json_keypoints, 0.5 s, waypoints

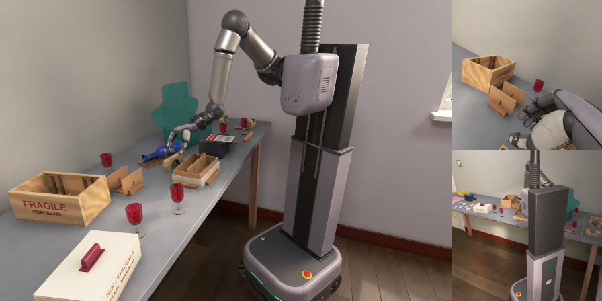R 543 -140 119, 49 27 -83, 67 -73 16, 19, tips 12 23 105, 18 55 105, 4 55 105, -11 56 102. Base. Camera 886 632 468, -54 -75 -39, -81 59 0
{"arm": {"points": [483.8, -173.0, 217.9, 529.7, -126.0, 115.6, 555.8, -154.5, 121.7], "thumb": [12.5, 23.2, 104.9], "index": [17.8, 55.2, 105.4], "middle": [3.7, 54.6, 105.1], "ring": [-10.6, 55.9, 102.2]}, "base": [0.0, 0.0, 0.000]}

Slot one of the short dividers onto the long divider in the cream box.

{"arm": {"points": [635.3, -193.8, 212.8, 675.8, -149.7, 106.9, 701.6, -179.0, 111.9], "thumb": [12.4, 23.3, 104.9], "index": [17.8, 55.2, 105.5], "middle": [3.7, 54.8, 105.2], "ring": [-10.6, 55.9, 102.1]}, "base": [0.0, -0.1, 0.000]}
